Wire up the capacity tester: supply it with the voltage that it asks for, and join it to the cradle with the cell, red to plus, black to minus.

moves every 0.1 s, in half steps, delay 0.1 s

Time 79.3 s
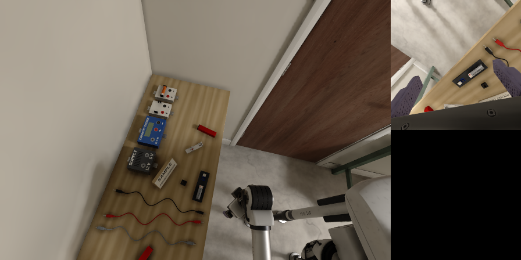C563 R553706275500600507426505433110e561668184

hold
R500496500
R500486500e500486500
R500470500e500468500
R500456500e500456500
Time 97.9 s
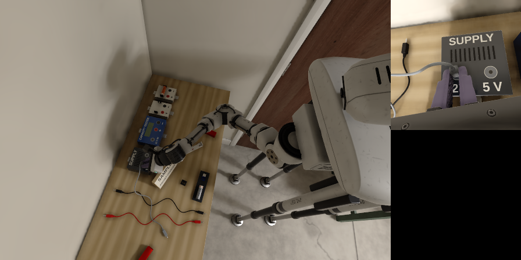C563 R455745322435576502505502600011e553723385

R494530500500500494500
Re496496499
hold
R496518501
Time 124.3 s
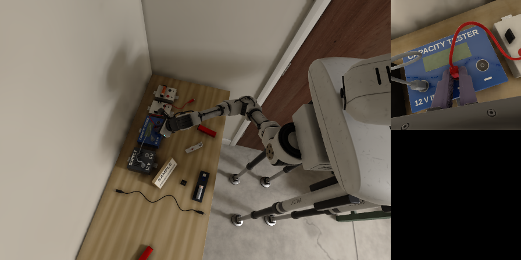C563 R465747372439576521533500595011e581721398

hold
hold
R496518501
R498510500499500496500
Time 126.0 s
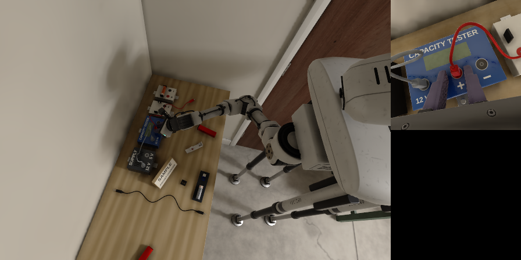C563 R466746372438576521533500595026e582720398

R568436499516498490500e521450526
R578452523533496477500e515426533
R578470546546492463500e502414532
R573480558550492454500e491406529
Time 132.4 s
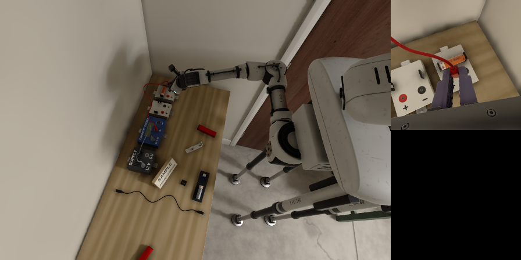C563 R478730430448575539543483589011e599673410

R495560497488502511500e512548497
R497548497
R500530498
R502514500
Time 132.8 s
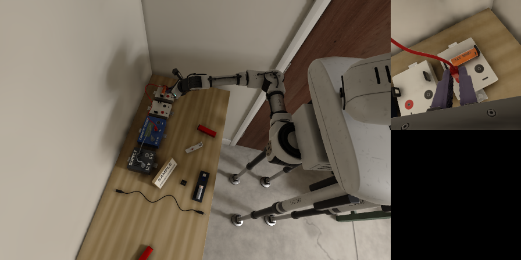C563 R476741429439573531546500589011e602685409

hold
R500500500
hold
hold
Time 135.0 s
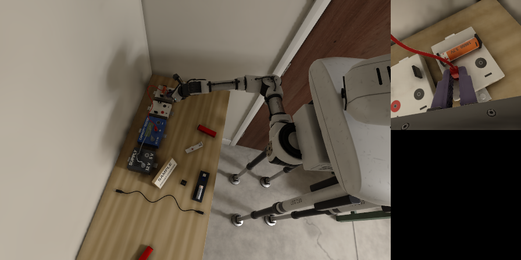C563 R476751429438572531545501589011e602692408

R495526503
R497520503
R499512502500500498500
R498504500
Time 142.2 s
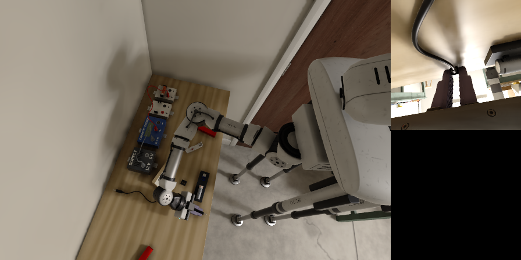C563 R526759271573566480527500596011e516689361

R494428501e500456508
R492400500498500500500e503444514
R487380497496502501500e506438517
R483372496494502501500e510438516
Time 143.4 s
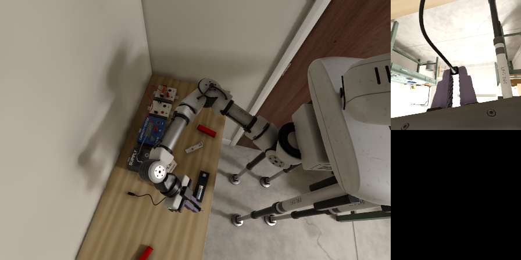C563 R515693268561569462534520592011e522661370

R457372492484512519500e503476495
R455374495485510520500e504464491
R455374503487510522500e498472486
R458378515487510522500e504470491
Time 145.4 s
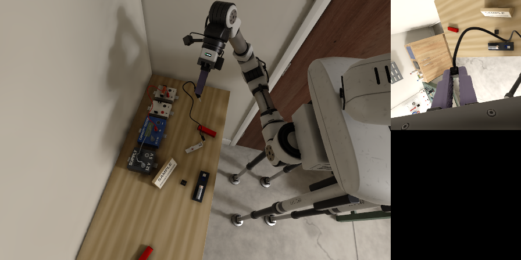C563 R511637352474569432519572567011e575671407

R520526629508514531500e606526510
R522530628512514530500
R522534628516516529500e580538498
R524542626519516526500e569542495
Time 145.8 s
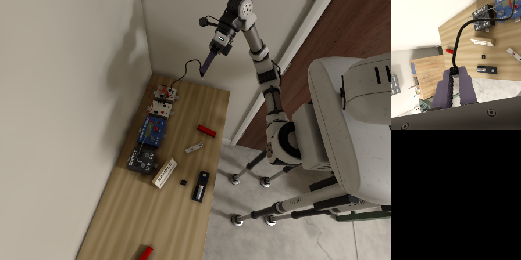C563 R515642379453564439509572569011e595678410

R529548623522516523500e566542491
R532560616525516518500e575534487
R528578602530518513500e576538483
R519596582533518508500e559558479
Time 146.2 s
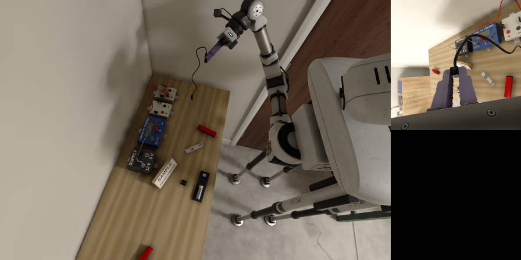C563 R520652405436562455506562578011e610686408

R491612546534516504500e534572479
R463620509533514500500e517572479
R441614480532514496500e504562483
R429602462532514494500e489548488
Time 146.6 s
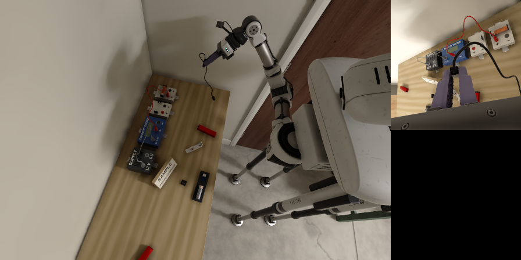C563 R519674416429567478513543589011e618700404

R420592454529512493500e467544494
R417588451529512493500e454538497
R417584449527512491500e449526501
R418582447524510490500e446512506
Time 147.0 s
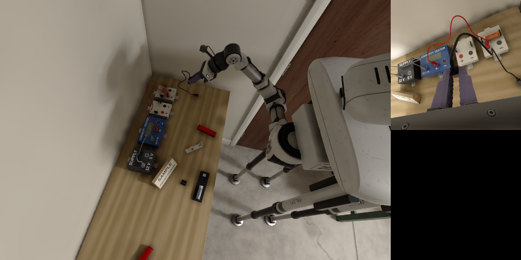C563 R503694407431573500523522595011e613709402

R416582447520508491500
R416582445516508492500
R416582445513506495500
R420584444510504498500e430522491
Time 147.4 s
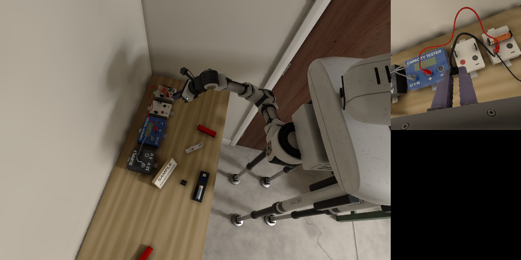C563 R486711395437576515530506595011e600712403

R428584450508504500500e441528486
R438582458e450530482
R458574472
R477564481
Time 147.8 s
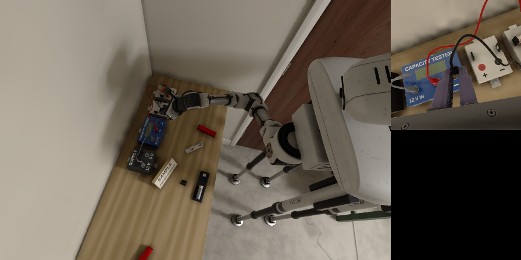C563 R472726386438576521533500594011e587718400

R490546492500500500500
R497530497
R500514500
hold
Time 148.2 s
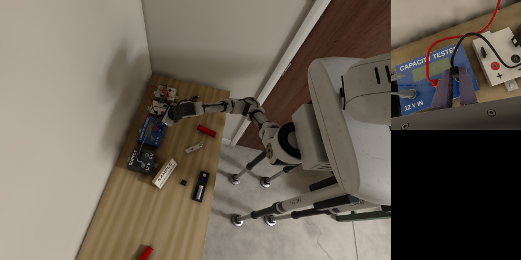C563 R467739382438576521533500594011e585723397

hold
R500506502
R500512502
R499520502
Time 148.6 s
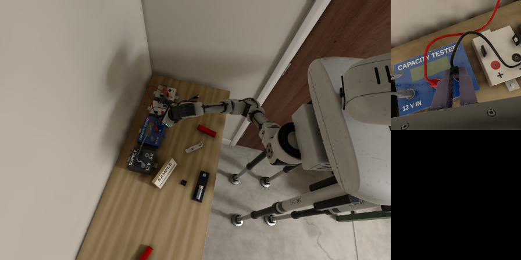C563 R467740382438576521533500594011e586723397

R499522502
R500520502
R500516502
Re504500501
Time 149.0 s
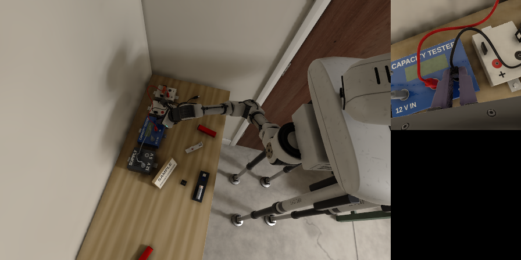C563 R467744383438576521533500594011e587726396

hold
R500504500500500500500
hold
hold
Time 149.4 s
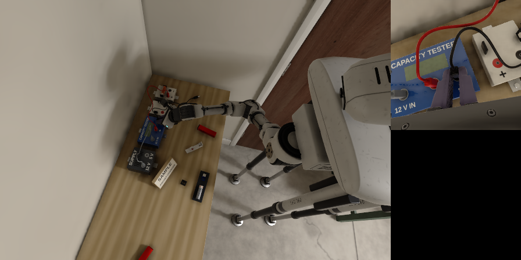C563 R467745383437575521533501594011e587726396

R500508502
R499514502
R497522503499500496500
R497526503
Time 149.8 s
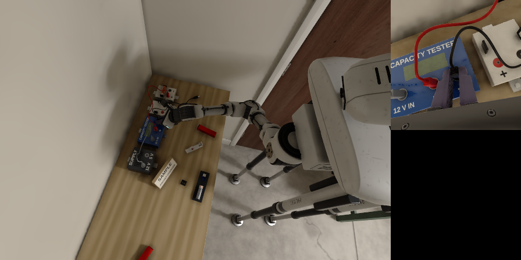C563 R467746383437575521533501595011e588726395

R495530503
R495532503
R495526503499502494500
R495524503499502494500
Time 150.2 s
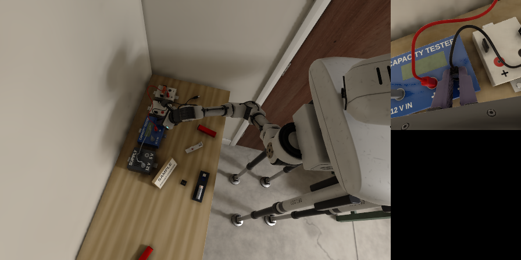C563 R467747383437575521532501595011e588727395

R497518503
R499510502500500498500
R499504502
R500498502
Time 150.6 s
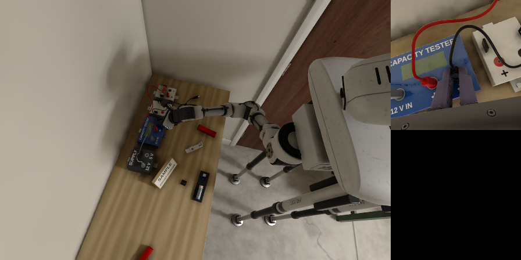C563 R467747383437575521532501595011e588727395

hold
R500496502
hold
hold
R500496502500500502515
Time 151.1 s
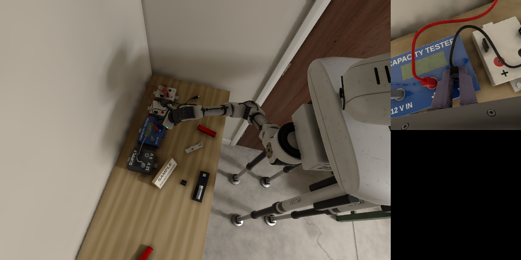C563 R467747383438576521532500595011e587727395

Re501494504
hold
hold
hold
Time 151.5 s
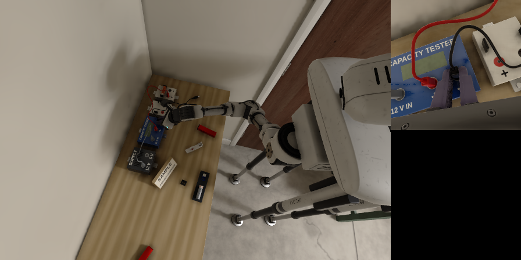C563 R467747383438575521533501595019e588726395

hold
R505496497
R515484494
R532464490502500500500
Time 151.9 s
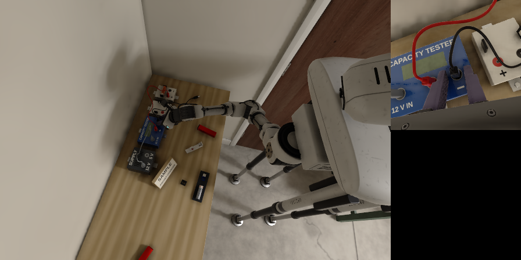C563 R468746383438575521532501595026e588726395

R554440486505500497500
R572436498518496489500e529456526
R580452523536490478500e534432537
R579470544547480467500
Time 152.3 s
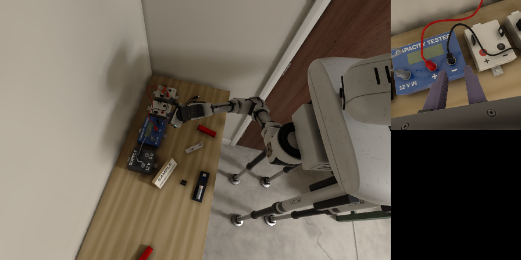C563 R480735382441576527531491595026e593722398

R573482554550470460500
R564486556549464457500
R558490557546464455500
R553494561543470450500e512400522
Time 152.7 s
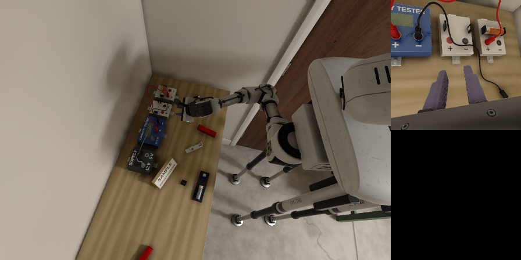C563 R494731393454578543502453588026e601705406

R547496562541478444500
R541498564536488437500
R537502563526498433500e438414509
R532506562515506430500e420400502
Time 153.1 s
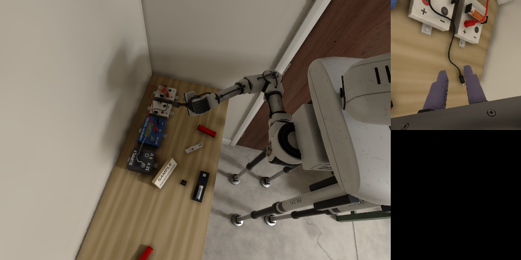C563 R503730406479577560468437571026e599685409

R526506561505512429500e402384490
R520506561494518429500e389388477
R513510559481524433500e387424469
R504514555468526440500e393462467
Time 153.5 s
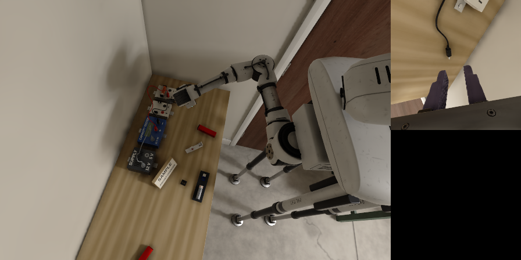C563 R508732419524576561447458573026e581664408

R497522552458528449500e395502469
R497538544462524462500e413524473
R504562530474514480500e445538485
R508566516488506493500
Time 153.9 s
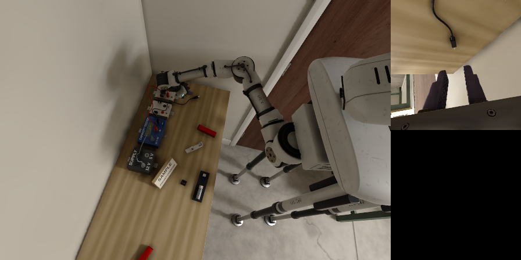C563 R508738428558574534453497588026e560661401

R510552508
R505530505
hold
R500504500
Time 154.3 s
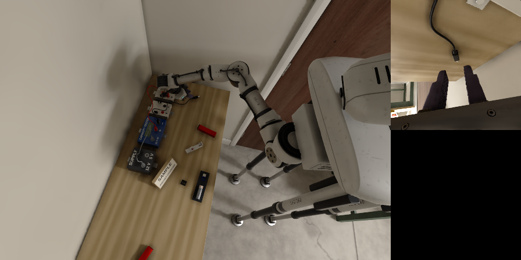C563 R509747430560574530454500589026e557668401

hold
R500500500
R502504501
R507510504500502500500
R515524509500504500500
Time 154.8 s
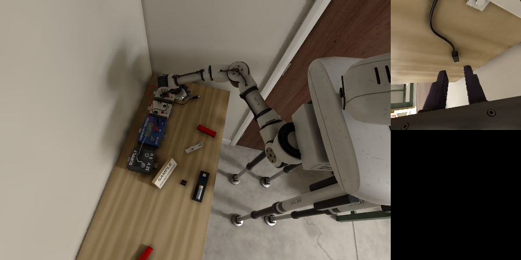C563 R510748430560574531454500589026e557668401

R524538514500506500500
R531544517
R531542517500502500500e518516508
R526534514e510512506
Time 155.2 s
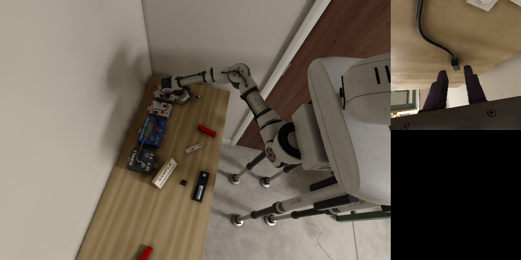C563 R515756433561574529457500590026e559672402

R519524510
R511512503
R504504501
hold
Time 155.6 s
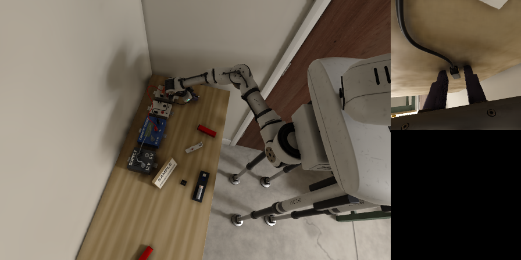C563 R518760435560574529457500590026e561674403

R500502500500500500474
hold
hold
hold
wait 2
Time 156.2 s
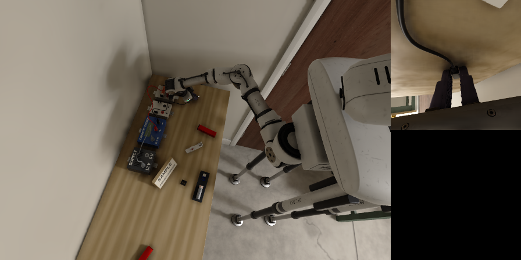C563 R518760435560574529457500590012e562674403

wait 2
R500486500
R500468502502500501500
R497440503510500506500
R493420504518500514500e530434503
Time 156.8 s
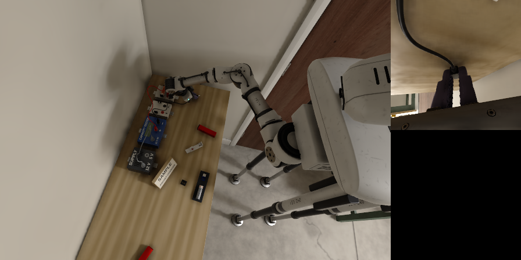C563 R518757435560574529457499590011e562672404

R485422508532502529500e540424502
R478436512541502541500
R468450512542502551500
R462454514538502559500
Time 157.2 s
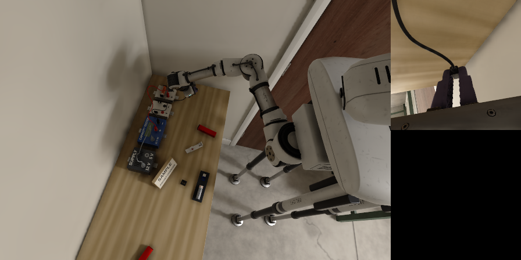C563 R515742436546577544461473588011e570658404

R456458513528504563500
R452460512521504567500e561476503
R449464511513504569500e565486504
R447464509505502569500e570502507
